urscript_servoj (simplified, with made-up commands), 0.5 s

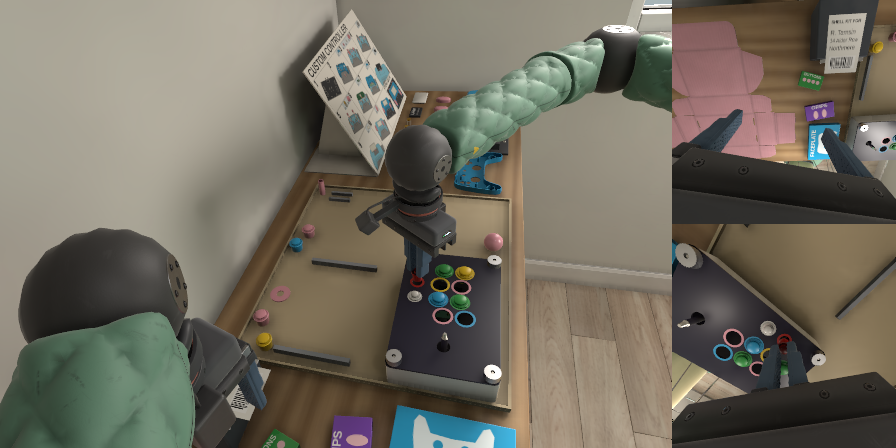R joints 88 32 -85 106 -91 94 5, 729 -22 895, 0 0 -100, 94 -34 0, 11. L joints 107 62 -94 104 100 -99 43, 741 394 1043, 0 0 -100, 0 -100 0, 110. Torso joints 541. Base. Camera 514 460 1447, 46 -61 -65, -84 -52 -11
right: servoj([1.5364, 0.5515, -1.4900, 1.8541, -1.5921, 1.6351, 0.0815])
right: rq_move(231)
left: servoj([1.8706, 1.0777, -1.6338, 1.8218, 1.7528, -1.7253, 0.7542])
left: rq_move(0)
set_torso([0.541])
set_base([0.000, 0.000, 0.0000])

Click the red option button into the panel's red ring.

right: servoj([1.5255, 0.5525, -1.4964, 1.8537, -1.6047, 1.6259, 0.0799])
right: rq_move(254)
set_base([0.000, 0.000, -0.0001])
